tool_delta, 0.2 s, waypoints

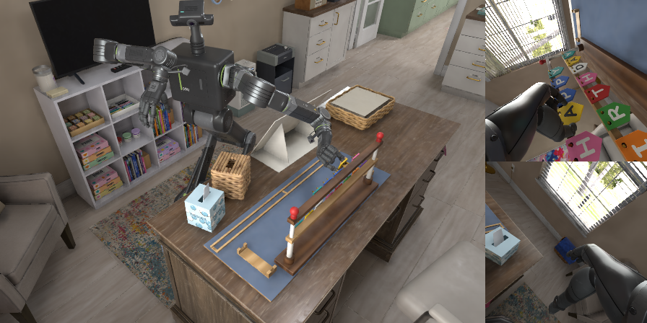R -325 689 1149, 0 100 1, -43 0 -90, 96, tips 15 -12 123, 21 106 124, 4 106 125, -13 107 122, -28 104 102. L 356 828 1020, 67 38 -63, 69 -1 73, 26, tips 15 -20 124, 15 -76 125, 6 -45 62, -10 -43 56, -22 -41 51. Base. Camera 1838, -1 62 78, 100 1 0

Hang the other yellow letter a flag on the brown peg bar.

R500500500 L500500502500500500484t501489498i501512498m500500500r500500500l500500500 B500500500
